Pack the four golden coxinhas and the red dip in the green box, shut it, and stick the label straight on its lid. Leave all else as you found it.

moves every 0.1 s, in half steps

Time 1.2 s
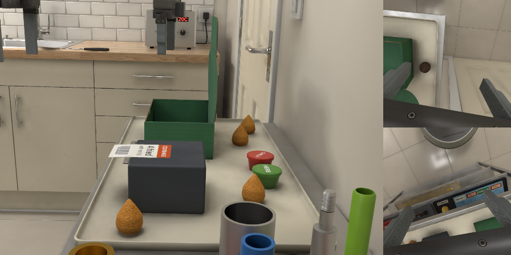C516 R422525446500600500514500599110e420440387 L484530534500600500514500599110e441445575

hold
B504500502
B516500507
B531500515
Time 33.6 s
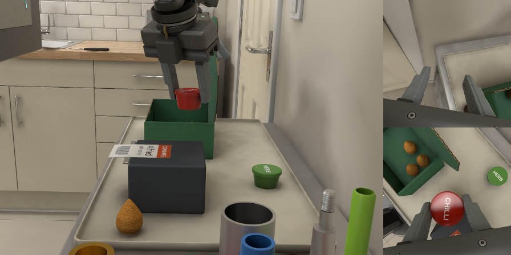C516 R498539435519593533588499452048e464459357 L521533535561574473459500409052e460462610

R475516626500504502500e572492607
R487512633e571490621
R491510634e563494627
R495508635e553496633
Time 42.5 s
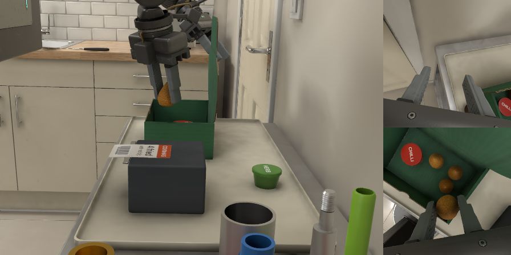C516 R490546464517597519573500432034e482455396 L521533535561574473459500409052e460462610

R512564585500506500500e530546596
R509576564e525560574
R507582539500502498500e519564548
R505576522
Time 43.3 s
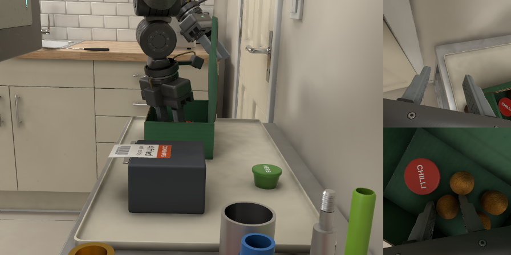C516 R492569480518597518571500429044e488473414 L521533535561574473459500409052e460462610

hold
hold
hold
R497474497
R492448492502500499500
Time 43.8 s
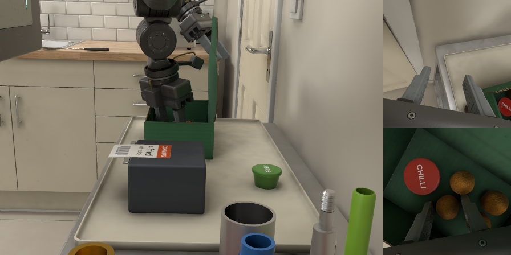C516 R492569480518597518571500430044e488472414 L521533535561574473459500409052e460462610

R491420479503502497500
R493410463503506495500
R499412438506508491500
R507426415507512489504e471442402
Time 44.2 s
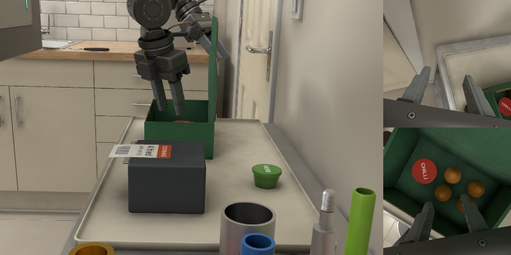C516 R491552473522595520569499427044e485460405 L521533536561574473459500409052e460462610

R517448399510514486500e466462382
R523464390510516484507e460482370
R529476386513516483500e452504362
R535476385513518481500
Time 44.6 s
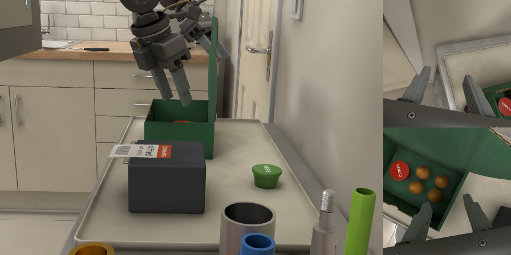C516 R495544453534591524561498421051e477456381 L521533535561574473459500409052e460462610

R545472387513518481500
R554466392514520479503
R564460401516522477500
R571458415516522477500
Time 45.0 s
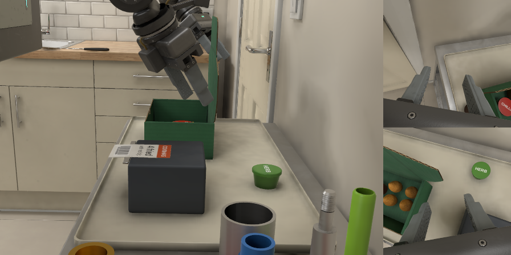C516 R504538432549583527550498414054e464461356 L521533535561574473459500409052e460462610

R573466440513518481500e449520440
R571476464510514484500
R560488492
R549498508503504495500
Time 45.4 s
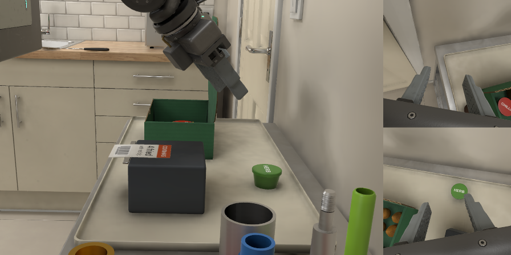C516 R517533424560575528542500409054e457464348 L521533535561574473459500409052e460462610

R530502514
hold
hold
hold
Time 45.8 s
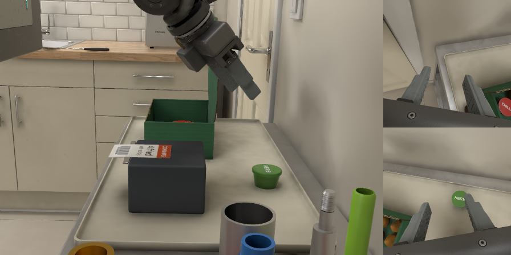C516 R521533426561574528541500409054e459465350 L521533535561574473459500409052e460462610

hold
hold
R502500500 B499500500
R506500501 L503500503 B498500499
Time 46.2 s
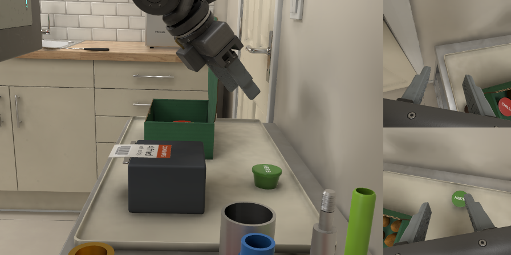C516 R521533426561574528541500409054e459465350 L521533535561574473459500409052e460462610

R508500502 L506500501 B496500498
R510498502 L510498502 B495500497
R514498501 L512500501 B493500496
R518498502 L516498504 B492500496
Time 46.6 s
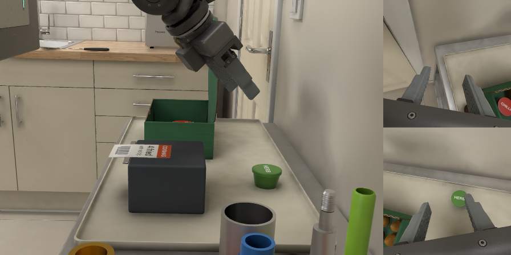C516 R521533425561574527541500409054e457465350 L521533535561574473459500409052e458462610

R521500505 L517500504500498500500 B490500495
R525500506500498500500 L521498507 B489500494
R527500509 L523500508 B488500493
R531500508500498500500 L524500510500498500500 B487500493
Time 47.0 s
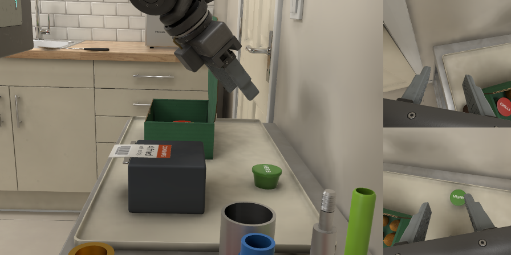C516 R520533424561575527540500408054e453466351 L521533534561575472458500409052e456463608

R534500513500498500500 L526500511 B485500493
R538500514500498500500 L526498513500496500500 B484500493
R537498516 L527498515 B484500492
R540498514500496500500e519494523 L527498515 B484500492
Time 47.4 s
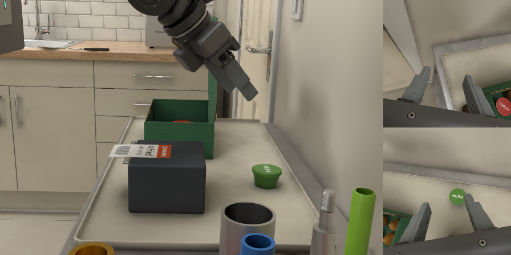C516 R520533424561575526539500408054e447467353 L521533533560575472458500409052e453464606

R540498514e519496523 L532500514500498500500 B483500492
R544498515500496498500e521502524 L532500514500496500500 B483500492
R541500516e522502526 L531500516 B482500492
R542500515500496500500e522502526 L529498517500496500500 B483500492
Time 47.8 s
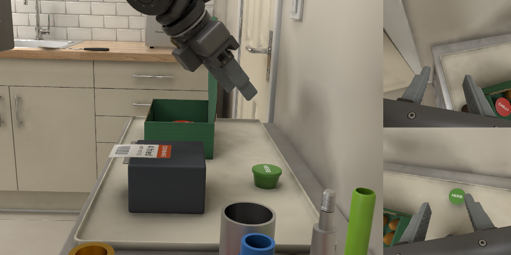C516 R520533423561574527539500408054e441466356 L521533533560575472458500409052e449464604

R541500516 L529500517500496500500 B483500492
R543498517500496500500 L529500516 B483500491
R543502517 L531502516500496498500 B483500492
R542500515 L529498516 B483500492
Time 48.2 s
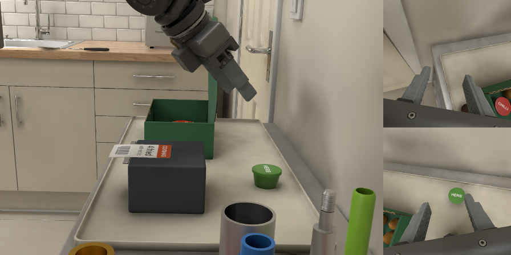C516 R519534423561575527540500408054e436467360 L521534533560575472458500409052e446465602

R537498517500498498500 L525498516500496500500 B485500493
R537498517500496500500 L524500518e500496498 B485500493
R535500517500496500500 L523500516500496500500 B486500494
R533500515500496500500 L521500516 B487500495
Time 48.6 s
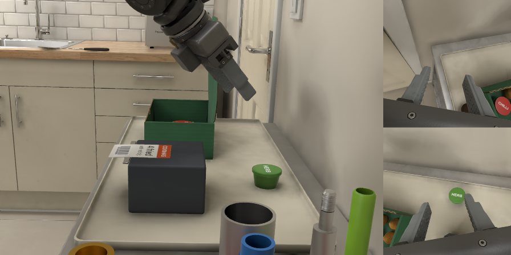C516 R519533423561575527540501408054e431468364 L521533533560575472458500409052e442465600

R530500514 L519498515500496500500 B489500495
R528498513 L517500515 B490500495
R524500512500498500500 L516500512 B491500496
R520500511 L512502511500498500500 B492500497
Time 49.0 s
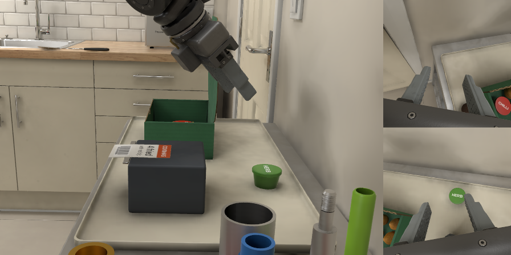C516 R519533423561575527540500408054e429469368 L520533533560575472458500409052e440465599

R516500512500498500500 L510500511 B494500498
R512498509 L506500510 B496500498
R508500508 L504500507500498500500
R505500505500498500500 L500500506 B499500500
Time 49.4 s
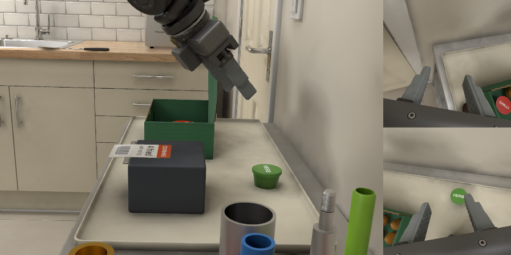C516 R520533424561575527540500408054e428469371 L520533534561575472458500409052e439466599

R503502505 L500500506
R501500502
R499498504
hold
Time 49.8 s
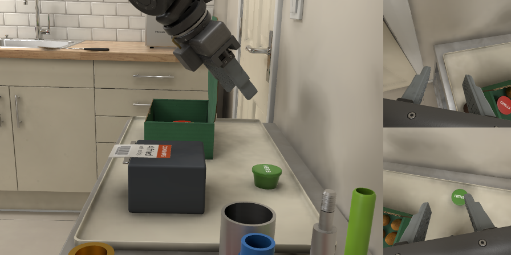C516 R520533425561575527541500409054e428469371 L520533535561575473459500409052e438466599

hold
R500500498
hold
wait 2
R500502515 L499502487
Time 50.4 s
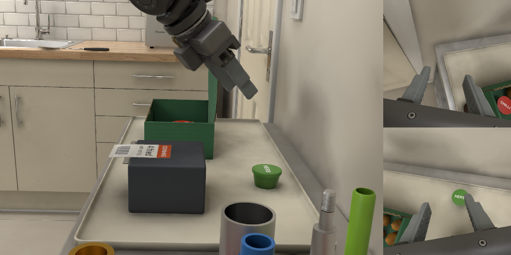C516 R520533425561575527541500409054e428469371 L520533535561575473459500409052e438466599

R501506527 L500506475
R500508533 L497506470
R496506526 L496506476
R484502516 L484502482
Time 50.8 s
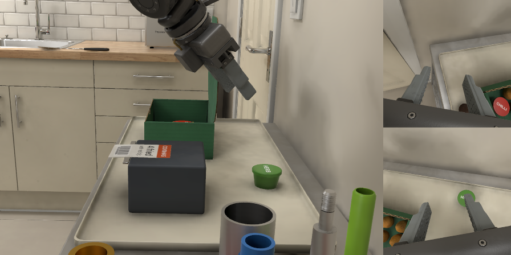C516 R520535430561575527541500409054e430470374 L520534531561575473459500409052e440466597

R470500513 L471500484
R463498509 L462498488
R461498509 L461498490
R460500511 L461500490500500500503
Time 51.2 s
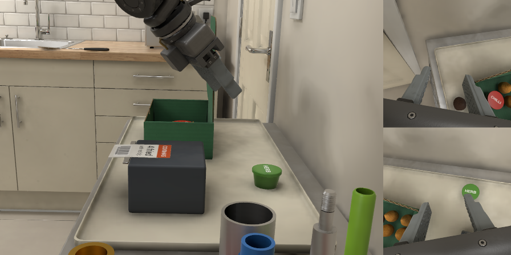C516 R514534432561575527540500409053e428469371 L514535529561575473459500409052e439466598

R462500513500498498500 L464500489498502500503
R466500520501488494500 L467500482497512495503
R472500528504476491500 L473498475496524491500
R478500532506468491500 L477500468494532490500
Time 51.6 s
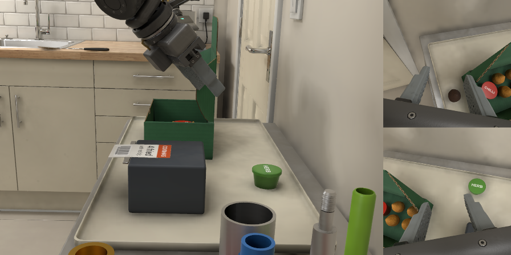C516 R507534435561572532547499412053e426470367 L507535526561573468453501412054e437467601

R481500534509466490500 L482500465492534490500
R489500534509462490500 L488502464490538489500e486522523
R494502533509458490500 L494502466490542491500
R500500535508454492500 L500500467492546492500
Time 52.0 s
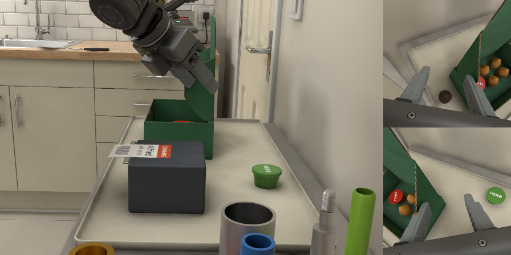C516 R505535442556567550567500426053e424474364 L505535519555567450433500426055e435471605

R503500536508452492500 L503500464492548492500
R505500538510452494500 L503500462489548493500
R507502539510452494500 L506500460489548493500
R508502543512452495500 L508500459489548495500
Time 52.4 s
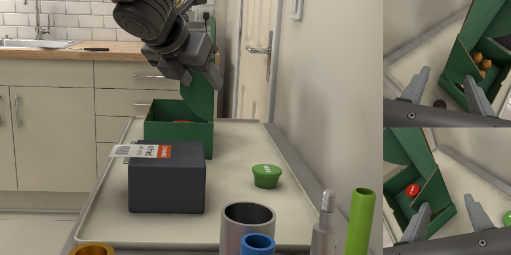C516 R506535449539561569587500450054e426478367 L506535512539561431413500450055e436475604

R510500542512452495500 L510500459489548495500
R511500540511452497500 L510500459488548497500
R511500538511452497500 L512500462488548497500
R512502536513454499500 L511500464488546499500
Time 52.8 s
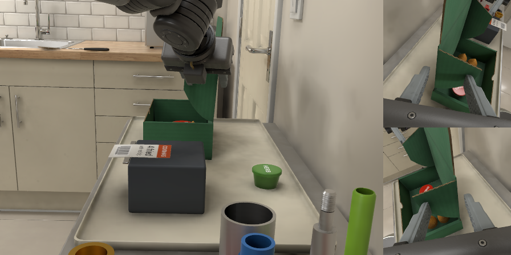C516 R508535456517555582598500480054e433481379 L508535504517555418402500480055e443478595

R510500533513458499495 L510502467488542499495
R505500528506472500500 L505502470492528500500
R500500525 L500500475
R497498522500498500495 L495498478500502500495
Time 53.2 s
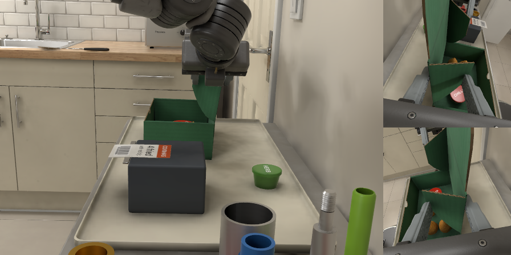C516 R509535462500550586600500500049e438485395 L509535499499550413400499500050e448481585

R497498520 L497498479
R503498513500500500495 L502500484500500500495
R508500508 L508502492
R510502502500500500495 L509500496500498500495
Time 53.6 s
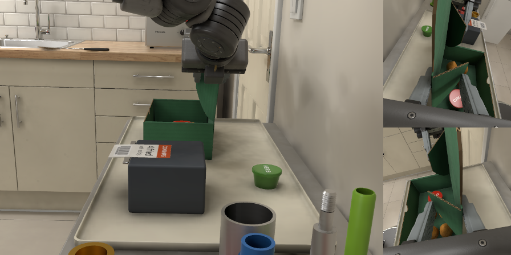C516 R509535465500550586600500500039e439485397 L509535496499550413400500501040e449481583

R506502501 L507500498
R502500500500502500495 L502498499500500500495
hold
R500500500500500500495 L500500500500500500495
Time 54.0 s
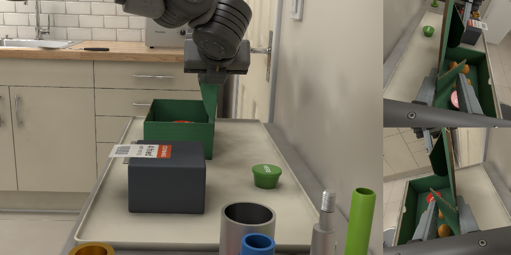C516 R510535465500550586600500500029e439486398 L510535496499550413400499500030e449481582

L500500500
R500500500500500500495 L500500500500500500495
hold
R500500500500500500495 L500500500500500500495
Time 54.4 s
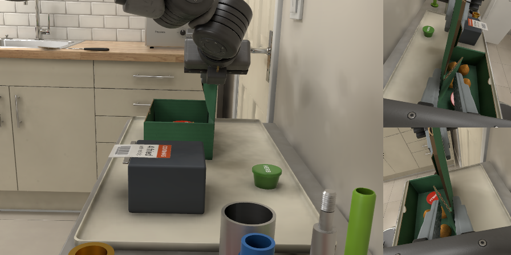C516 R510535465500550586600500500019e439486399 L510535496499550413400499500020e449481582

hold
R500500500500500500495 L500500500500500500495
R498500500500500498500 L498500501501500496500
R492500500501500488497 L492500500501500488497
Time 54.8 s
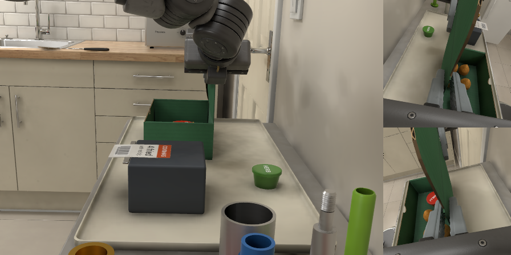C516 R510535465500550586600500500009e439486398 L510535496500550413400500500011e449481582

R486502499500500477500 L485502500500498477500
R478504499500500467500 L477504500498500467497
R473506500500502459500 L471506501498500458500
R469510499500502451497 L469510500500498451500
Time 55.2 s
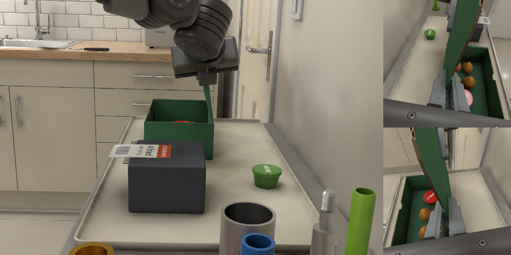C516 R507536465509549586598481501007e436484386 L506536496509549413402520501006e446481589

R467514500499502446504 L469514500499498446500e470504552
R469516500501502445500e469510433 L469518500497498446500
R471520499501502447500 L471522501497498448500
R475520500500500451500 L475522502498498450500
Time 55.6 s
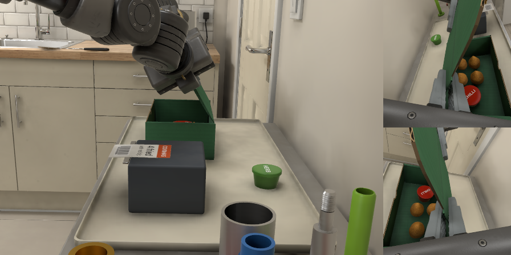C516 R500538465526544586585447501007e430485373 L501538496526543413415553501006e441482598

R477520500501500455500 L477522500497500456500
R482516500503500464500 L481520501497500464500
R485514500502500474500 L487516501496500474500
L493510502497498487500
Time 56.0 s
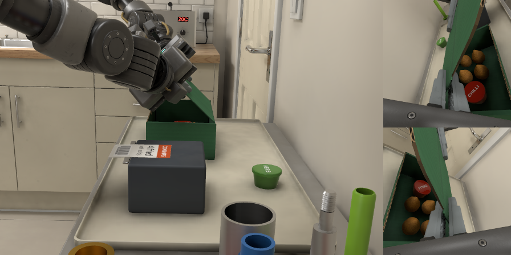C516 R497542465537536586568427501007e427490368 L497542496536534413432573501006e439488601

R498502500501500496500
R500500500502500500500
hold
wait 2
R500498500502500500515
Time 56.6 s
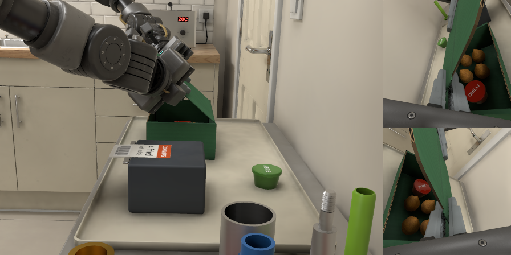C516 R497542465537535586567425501007e427490368 L497542496537534413434575501006e439489601

hold
hold
hold
R500500500
R498504501
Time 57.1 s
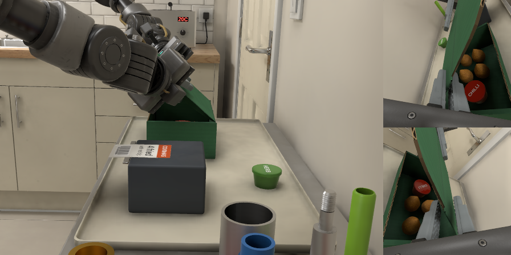C516 R496542465537534586567426501022e427490368 L497542496537533413434575500006e438489602

R491502494
R483492471
R475478444
R469470426500502502500 L500504498500500502500
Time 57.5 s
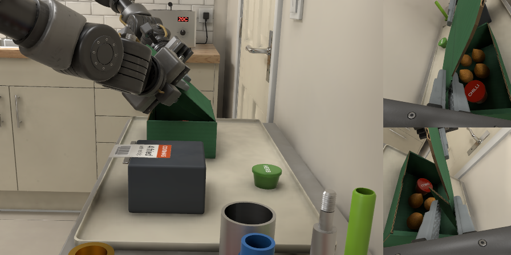C516 R494541461537534586567426501022e424489363 L497542496537533413434575500006e438489602

R470466431500504508500
R481462454501514527500
R492454484502524550496 L500502500
R500446510501538577500e505422512
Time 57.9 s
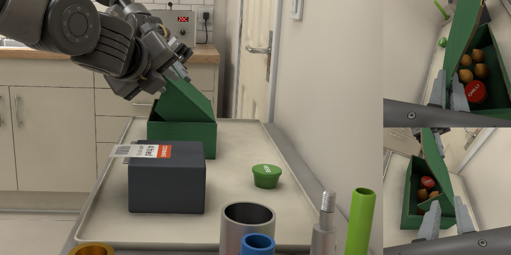C516 R489534451539540583578437494022e418482355 L497542496537534414434575501006e438489601

R504440524501546593495e521406538
R503438536501552603495
R501444546502554606500
R495456569501556610496
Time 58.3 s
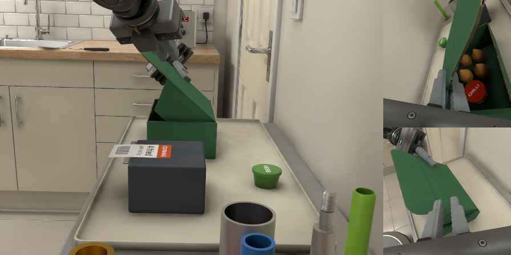C516 R490522457531561573593495465013e423465364 L497542496537533413434575500006e438489602

R492472589502556608500
R489486611501554603497
R486500620500550597500
R485508616501542585500
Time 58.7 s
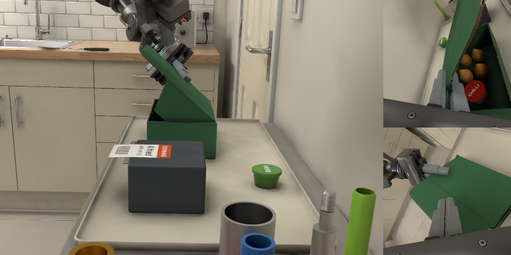C516 R488519476508574566559550437000e433461388 L497542496537533413434575500006e438489601

R483512595502534566500
R476518562501524544500
R471522532
R477522511500502498500
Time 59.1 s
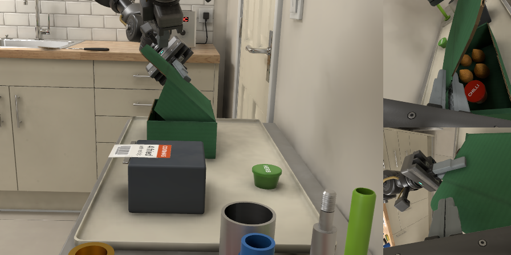C516 R484522490494574567528565430000e438465401 L497542496537533413434575500006e438489602

R481516501500496484500
R484516500501490471500
R484518500499486463500
R484524500500482452500
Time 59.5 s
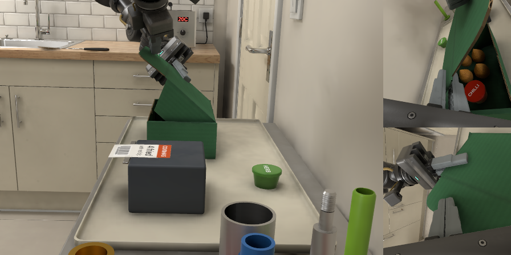C516 R480525490503574567542560432000e437467395 L497542496537533413434575500006e438489602

R484528498497476446500e492500467
R486536499495470439500
R492538500490466434500
R500542500489464429500
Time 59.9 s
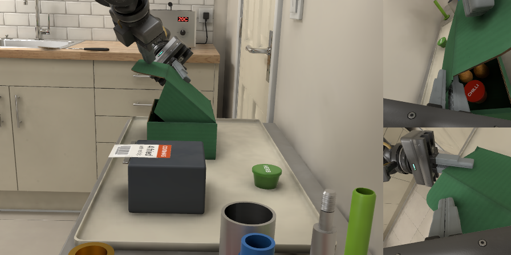C516 R477531490520572567573535441000e435468389 L496542496537534413434575501006e439489601

R506540500487464429500
R513540499484468430500
R517534498485472436500
R519528499485478445500e503518503
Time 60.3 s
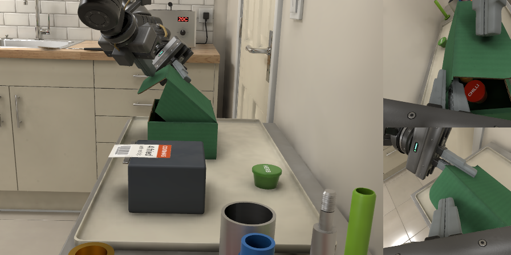C516 R479537490537565567590492457000e435472387 L497542496537534414434575500006e439489601

R521522497487482453500e502514500
R519514499490488465500
R517510498494492476500
R511506499495496486500
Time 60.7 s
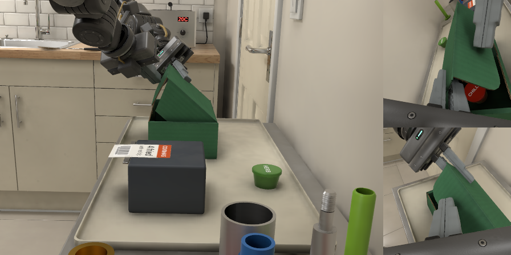C516 R482541490546558567589467467000e436475387 L497542496538533414434575500006e439489601

hold
hold
R498506500500500498500 L496506501497500495500
R496512499500500494500 L494510500499500489500
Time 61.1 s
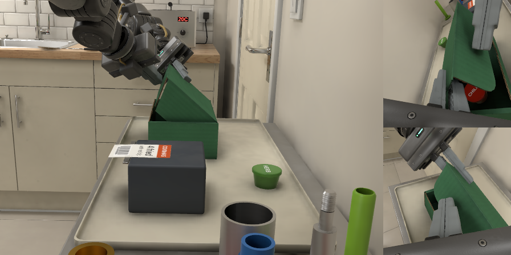C516 R482541490547558566588464469000e436475387 L497542496538533413434576500006e438489601

R494522499499498489500 L489514501499502481500
R494526499497498487500 L489516501500502477500
R492530500497498487500 L489520501498502475500
R494528500495498486500 L489520501498500475500
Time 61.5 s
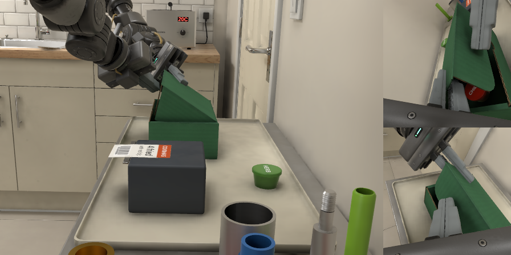C516 R481546490551555566585457471000e436480387 L495545496542527413447585500006e437494602

R496526501495496488500 L491518502497500479500
R496518501494494490500 L493514502498500483500
R482496500495494495500 L496510501
R469472499494496500500
